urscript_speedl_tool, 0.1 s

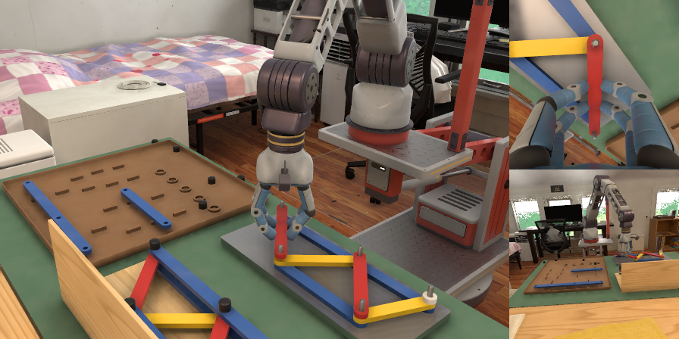R 51 460 765, -1 100 -1, -100 -1 4, 15, tips 18 -14 146, 18 17 146, -18 16 146, -18 -15 146. Base. Camera 508, 0 42 91, 100 -1 0

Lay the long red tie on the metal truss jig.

speedl(in_tool([0.000, 0.000, 0.020, 0.00, 0.00, 0.00]), a=5)
rq_move(255)
set_thumb([0.000, 0.000, 0.000])
set_index([0.000, 0.000, 0.000])
set_middle([0.000, 0.000, 0.000])
set_ring([0.000, 0.000, 0.000])
set_base([0.000, 0.000, 0.00])
